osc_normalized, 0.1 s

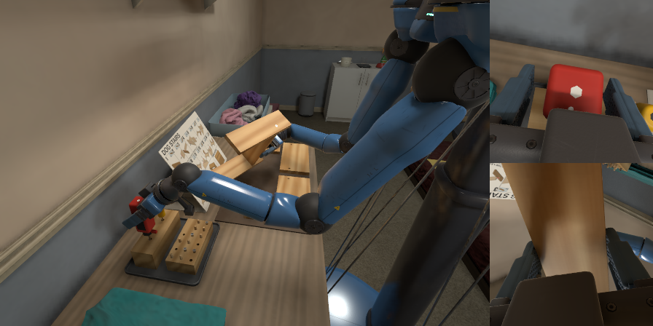R 528 -201 182, 41 91 -5, -78 32 -54, 72. L 730 304 184, 75 12 -65, 16 -99 0, 80. Base. Camera 254 707 681, 29 -80 -52, -94 -34 0

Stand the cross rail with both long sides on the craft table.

[0.009, 0.023, 0.030, -0.052, -0.096, 0.007, -0.31, 0.000, 0.000, 0.000, 0.000, 0.000, 0.000, -0.70, 0.000, 0.000, 0.000]
